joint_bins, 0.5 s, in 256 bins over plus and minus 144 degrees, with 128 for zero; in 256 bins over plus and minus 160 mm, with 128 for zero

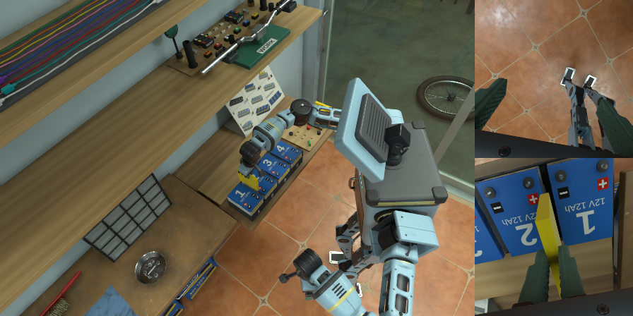R joints 107 15 -96 69 91 -90 87, 565 -104 218, 14 -9 -99, 56 83 0, 12. L joints 115 81 -94 126 100 -99 -126, 312 381 229, 0 0 -100, 15 -99 0, 104. Torso joints 519. Base. Camera 357 728 1474, 17 -59 -79, -98 -10 -14

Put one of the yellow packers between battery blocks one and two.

127 128 128 128 127 129 129 1 128 128 128 128 128 128 128 241 128 128 128 128
